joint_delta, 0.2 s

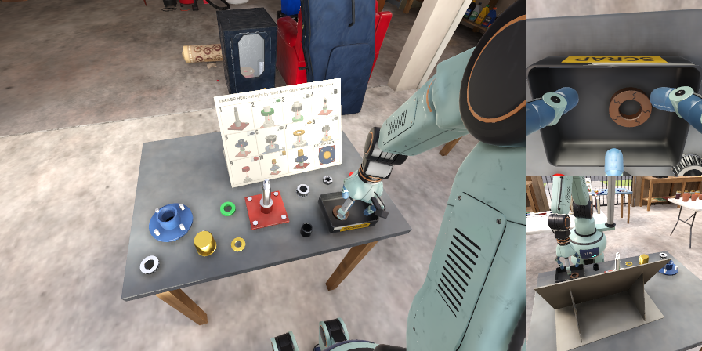R joints 22 15 122 7 33 -85, 351 -149 56, 1 0 -100, 54 84 0, 71, tips 0 -43 147, 37 22 147, -38 22 147. Torso joints 228. Base. Camera 50 193 650, 62 -15 -77, -23 -97 0

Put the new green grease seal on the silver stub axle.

R502468490494543505501t500499500i501500500m500500500 B500500500
